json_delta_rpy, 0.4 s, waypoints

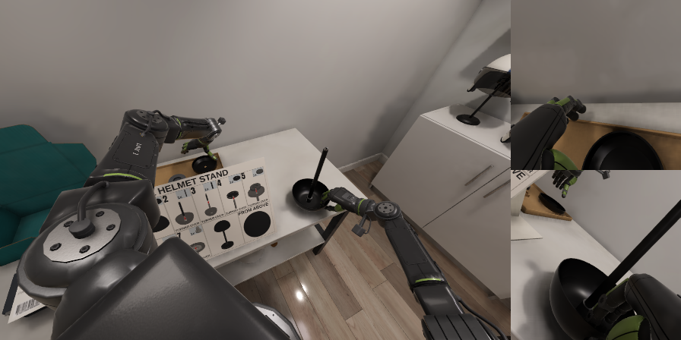R 571 69 50, 9 35 -93, 25 90 37, 0, tips 14 38 124, 23 51 124, 6 52 126, -10 43 56, -22 41 51. L 461 654 77, 0 0 -100, 20 -98 0, 96, tips 15 35 108, 21 -127 109, 4 -127 112, -13 -128 108, -29 -120 89. Base. Head 37 46. Camera 88 51 675, 55 41 -73, 60 -80 0

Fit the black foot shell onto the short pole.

{"right": {"position": {"x": -0.2, "y": 0.1, "z": 0.4}, "rotation": {"roll": 0.1, "pitch": 0.0, "yaw": 0.0}, "grip": 0.01, "thumb": {"thumb_x": 1.3, "thumb_y": 10.2, "thumb_z": -2.9}, "index": {"index_x": -2.2, "index_y": -7.7, "index_z": -3.5}, "middle": {"middle_x": -0.2, "middle_y": -4.3, "middle_z": -2.1}, "ring": {"ring_x": -0.3, "ring_y": -0.5, "ring_z": -0.5}, "little": {"little_x": 0.4, "little_y": 0.0, "little_z": 0.0}}, "left": {"position": {"x": -1.1, "y": -5.4, "z": -34.3}, "thumb": {"thumb_x": -0.3, "thumb_y": -3.4, "thumb_z": 3.4}, "index": {"index_x": 0.0, "index_y": 4.0, "index_z": 3.4}, "middle": {"middle_x": 0.0, "middle_y": 2.9, "middle_z": 2.1}, "ring": {"ring_x": 0.1, "ring_y": 3.6, "ring_z": 2.8}, "little": {"little_x": 0.5, "little_y": 1.1, "little_z": 1.0}}}
